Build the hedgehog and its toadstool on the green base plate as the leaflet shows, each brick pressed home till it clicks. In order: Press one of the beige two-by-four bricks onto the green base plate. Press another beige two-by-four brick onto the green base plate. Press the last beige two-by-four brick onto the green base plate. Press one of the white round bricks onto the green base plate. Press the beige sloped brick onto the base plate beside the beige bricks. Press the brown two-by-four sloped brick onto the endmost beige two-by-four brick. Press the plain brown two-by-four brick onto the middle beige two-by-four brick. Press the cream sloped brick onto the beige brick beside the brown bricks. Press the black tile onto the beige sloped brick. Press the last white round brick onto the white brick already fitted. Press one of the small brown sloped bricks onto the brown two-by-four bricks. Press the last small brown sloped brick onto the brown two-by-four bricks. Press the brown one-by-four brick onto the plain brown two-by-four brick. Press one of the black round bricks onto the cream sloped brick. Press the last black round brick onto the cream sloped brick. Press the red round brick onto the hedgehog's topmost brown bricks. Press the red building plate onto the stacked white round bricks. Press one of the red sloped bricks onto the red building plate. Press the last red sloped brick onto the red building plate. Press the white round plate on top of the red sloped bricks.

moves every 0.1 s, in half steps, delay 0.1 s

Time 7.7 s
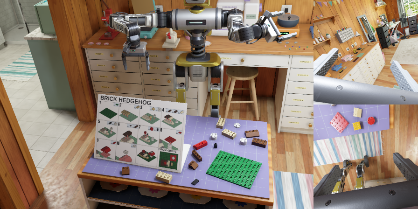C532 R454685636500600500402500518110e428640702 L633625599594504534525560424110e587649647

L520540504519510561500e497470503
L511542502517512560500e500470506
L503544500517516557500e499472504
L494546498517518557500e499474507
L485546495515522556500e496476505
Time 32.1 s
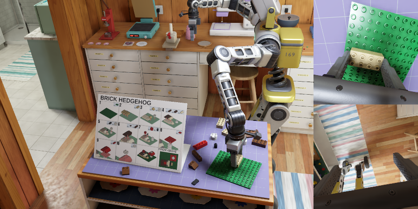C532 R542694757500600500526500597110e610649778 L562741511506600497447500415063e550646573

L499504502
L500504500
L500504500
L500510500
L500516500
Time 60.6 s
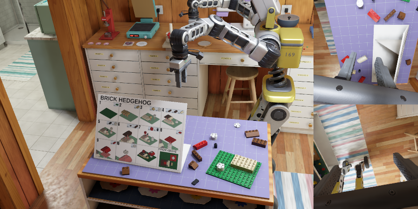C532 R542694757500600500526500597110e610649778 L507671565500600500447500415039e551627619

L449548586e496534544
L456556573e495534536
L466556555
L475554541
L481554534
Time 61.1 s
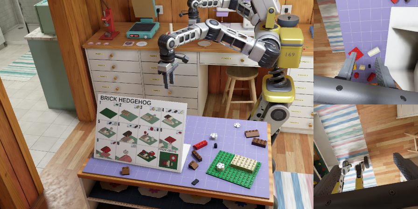C532 R542694757500600500526500597110e610649778 L495685585500600500447500415039e550636630

L484558528
L485560524
L489562519
L491564516
L494566513
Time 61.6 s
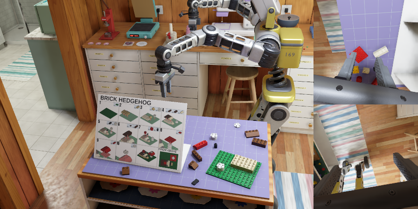C532 R542694757500600500526500597110e610649778 L491700592500600500447500415039e549645635

L495566509
L495566506
L496566505
L499568502
L500568500
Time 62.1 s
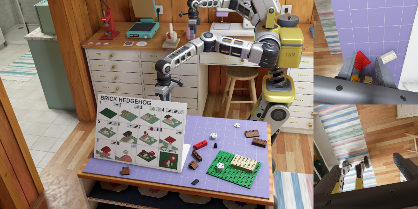C532 R542694757500600500526500597110e610649778 L489720594500600500447500415039e547654636

L500564500e497528497
L500550500e497516495
L500536500e498512496
L500518500e498512499
Le500504500
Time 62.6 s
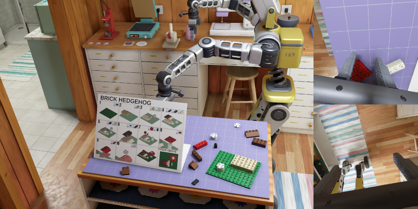C532 R542694757500600500526500597110e610649778 L489734595500600500447500415039e546661635

hold
hold
B501500500
B509500500
B523500500
B538500500
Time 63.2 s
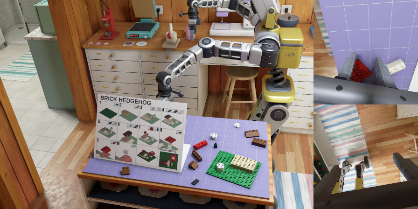C532 R541694757500600500526500597110e609649778 L488734595500600500447500415039e545661635

B549500500
B555500500
B555500500
B550500501
B541500501
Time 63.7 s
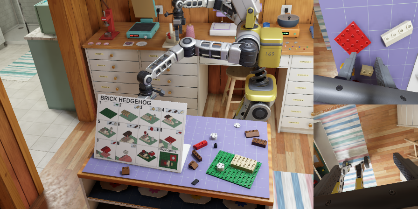C532 R515694764500600500526500597110e583649785 L463735602500600500447500415039e520661642

B527500500
B511500500
hold
hold
hold
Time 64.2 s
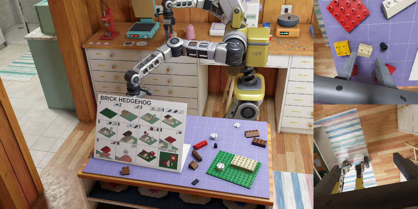C532 R502694767500600500526500597110e571649788 L450735605500600500447500415039e507661645

hold
hold
hold
L500506500
L500512500
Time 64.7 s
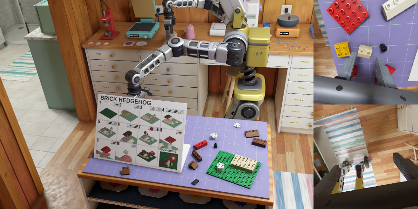C532 R503694767500600500526500597110e571649788 L451734604500600500448500415039e508661645

L503514500
L503512500
hold
hold
hold
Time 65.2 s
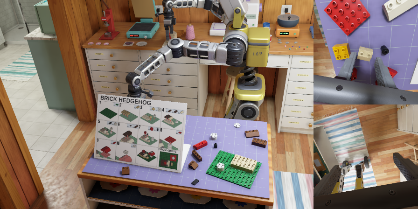C532 R503694767500600500526500597110e571649788 L451737605500600500448500415039e508663645

hold
hold
hold
L503500500
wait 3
L499506502
L497514503500502500500
L497524503
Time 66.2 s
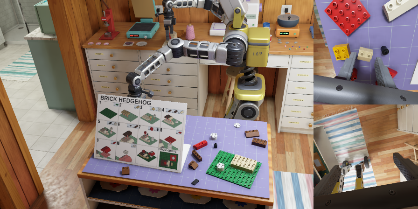C532 R503694767500600500526500597110e571649788 L451738605500600500447500415039e508663645

L497528503500502500500
L499524502
L500518500
L500510500
hold
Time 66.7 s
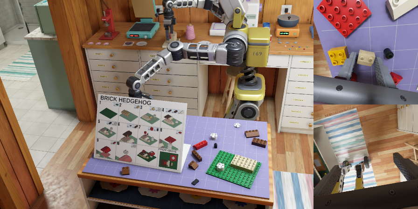C532 R503694767500600500526500597110e571649788 L451744605500600500446500416039e507666644

hold
L500500500500500500461
hold
hold
hold
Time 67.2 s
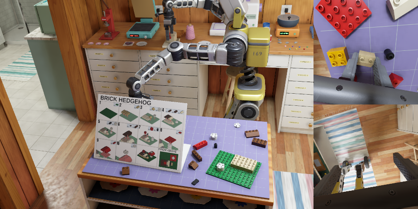C532 R503694767500600500526500597110e571649788 L451744605500600500446500416031e507667644

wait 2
L500488500
L505474497
L529464485
L554462468
L576468455
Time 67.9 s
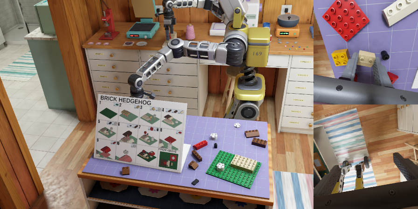C532 R503694767500600500526500597110e571649788 L455738603500600500446500416031e508663646

L591476444
L598484442
L599488441e501474496
L599490441498498499500
L599494441
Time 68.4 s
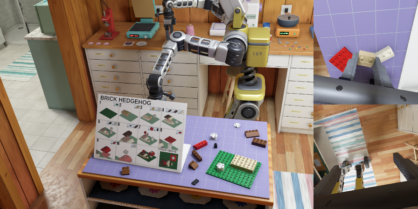C532 R503694767500600500526500597110e571649788 L481733587499600501446500416031e510655649

L599496441
L599496441
L601496442
L601498442
L599502441
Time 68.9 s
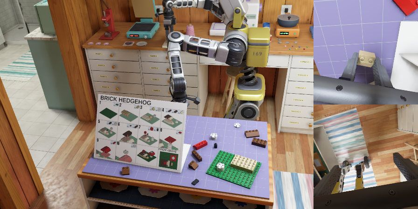C532 R503694767500600500526500597110e571649788 L509732571499600500447500415031e507652641

L596504438e481498415
L590502430
L584502422
L576502412
L569502409
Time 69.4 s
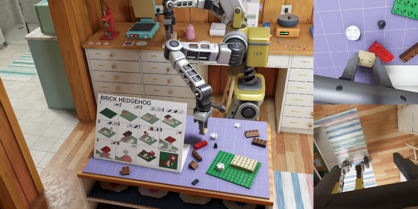C532 R503694767500600500526500597110e571649788 L534732552500600500447500415031e503653615

L563502403
L555500400
L552500400
L549502407
L539506425
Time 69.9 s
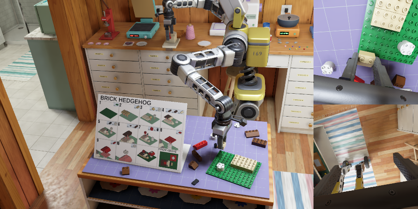C532 R503694767500600500526500597110e571649788 L548733528500600501447501415031e509657584

L527512447
L514522472
L502532491
L500532500
L501526498
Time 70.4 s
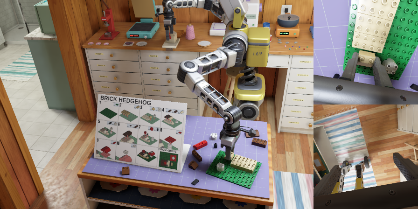C532 R503694767500600500526500597110e571649788 L555738515500600500447500415031e516661572

L501514498
hold
hold
L502500501
L502502501500498500500
L502504501
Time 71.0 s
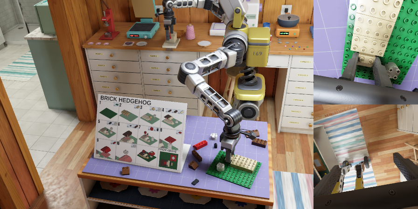C532 R503694767500600500526500597110e571649788 L555741515500600500447500415031e517662571

hold
L500502500
L500504500
hold
L500504500
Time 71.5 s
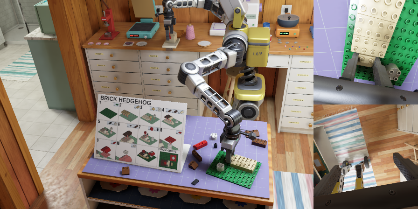C532 R503694767500600500526500597110e571649788 L555742515500600500448500415031e517662571

L500508500
L500514500
L500518500
L500518500
hold
hold
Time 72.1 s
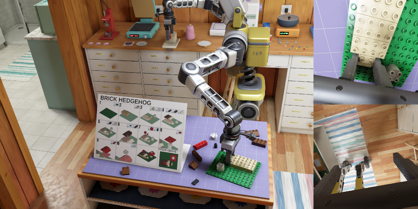C532 R503694767500600500526500597110e571649788 L555743515500600500448500415031e517662571

hold
L500510500
L500504500500500500510
L500502500500500500508
hold
L500498500
hold
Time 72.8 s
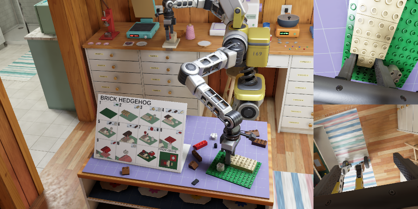C532 R503694767500600500526500597110e571649788 L556743515500600500448500415039e517662571

hold
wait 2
L500486500
L502470501500502500500
L512454516502514501500
L528446535502528501500
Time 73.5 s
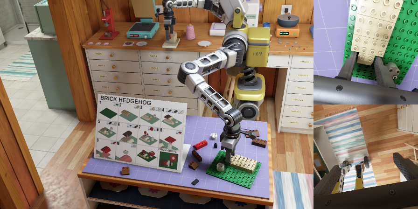C532 R503694767500600500526500597110e571649788 L556740515500600500447500415039e516661571

L550462562500540500500
L567484585500550500513
L573496593500554500500
L576500595501554498520e504502495
L578502597501554498500e512508484
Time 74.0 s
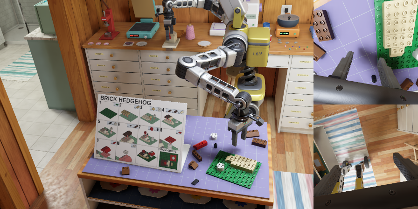C532 R503694767500600500526500597110e571649788 L570732533499600500419499441052e515656575

L576502592500554500509e515508473
L565510580500548500500
L551518566501540498508
L531524540501530498500
L516526519501520498500
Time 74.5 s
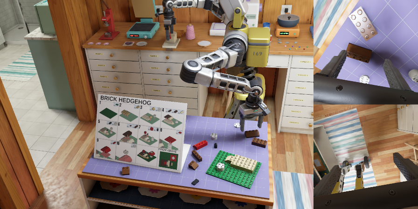C532 R503694767500600500526500597110e571649788 L587733555499600500402499480077e520659567

L506516505
hold
hold
L500506500
L500514500
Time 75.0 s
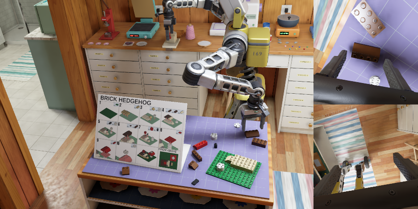C532 R503694767500600500526500597110e571649788 L590737559500600500400500492077e522660565

L499524502
L500530500
L500526500
L500516500
L500508500
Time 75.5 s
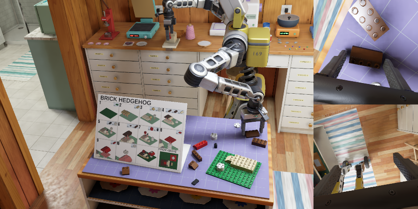C532 R503694767500600500526500597110e571649788 L590744559500600500400500492077e524660563

hold
hold
L500500500500500500460
L500500500500500500460
L500500500500500500460
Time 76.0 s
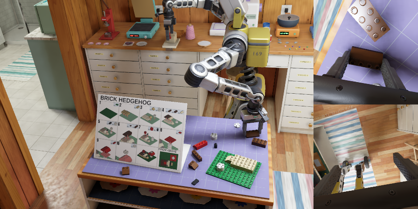C532 R503694767500600500526500597110e571649788 L590744559500600500400500492063e524660563

L500500500500500500490
L500500500500500500490
L500500500500500500490
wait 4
L500488500500496500500
L498476496500490500500
L494460479500480500500
L489450458500470500500
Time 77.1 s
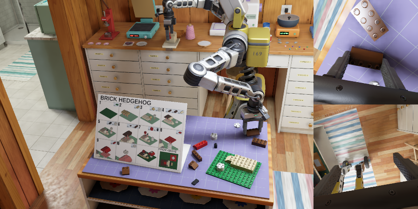C532 R503694767500600500526500597110e571649788 L590741558500600500401500486063e523660564

L479460429500464500500
L472476407500458500500
L470486394499456502500
L470488394499454502500
L471488396500454500500
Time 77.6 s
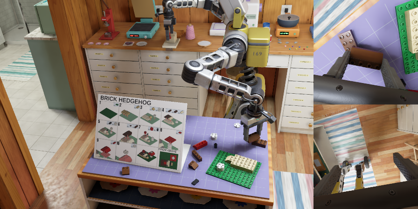C532 R503694767500600500526500597110e571649788 L584732535500600500413500451063e521658566

L471490396500454500500
L472492399499456502500
L473498405497460500500e525518474
L479512426497466500500e527514475
L486526449499472502500e523512480
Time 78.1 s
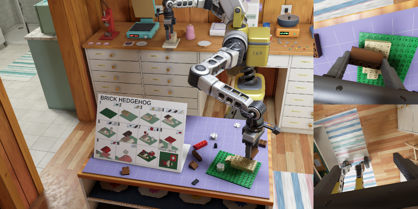C532 R503694767500600500526500597110e571649788 L576730508500600501439501421063e527660560

L491530474499484502500e517508486
L498524490498494499500e508500494
L498514499e501502498
Le501500498
L500502500500500500500
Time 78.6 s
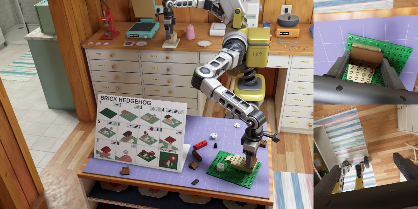C532 R503694767500600500526500597110e571649788 L575736503500600500447500415063e531662557

hold
hold
L500500503
L500502503
hold
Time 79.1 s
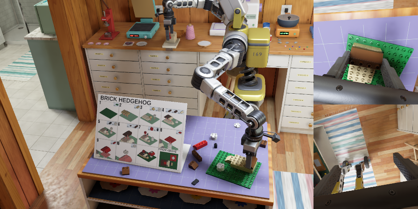C532 R503694767500600500526500597110e571650788 L575736503500600500448500415063e531662557

L500502500
L500504500
L500504500
L500504500
L500506500
L500512500
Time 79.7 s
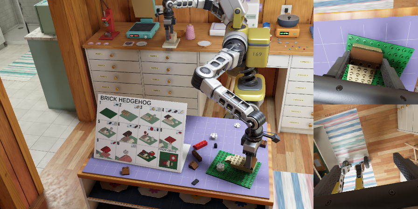C532 R503694767500600500526500597110e571650788 L575737503500600500448500415063e531662557

L500518500
L500524500
L500530500
L500526500
hold
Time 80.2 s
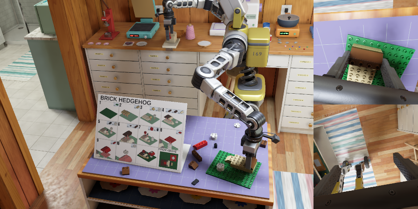C532 R503694767500600500526500597110e571650788 L575738503500600499448500415063e531662557

hold
L500514500
L500504500502500501510
L500502500502500501508
L500500500
hold
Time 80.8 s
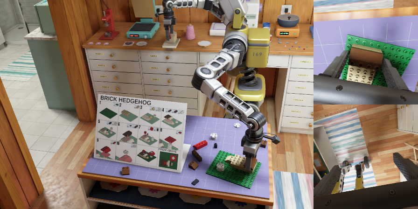C532 R503694766500600500526500597110e571650788 L575738503499600500448500415071e531662557

hold
hold
L500488500
L502472501500502500500
L502460507500514500500
L508456515500528500500
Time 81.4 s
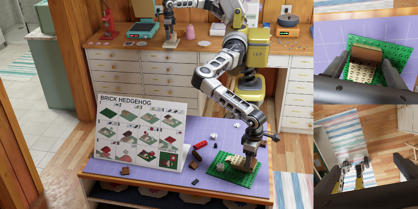C532 R503694767500600500526500597110e571650788 L575735504500600500447500415071e531661557

L518468534500544500500
L528486550500556500500
L530500557500562500500e488498511
L530506557500564500503e491502508
L530508557501562498500e491500508
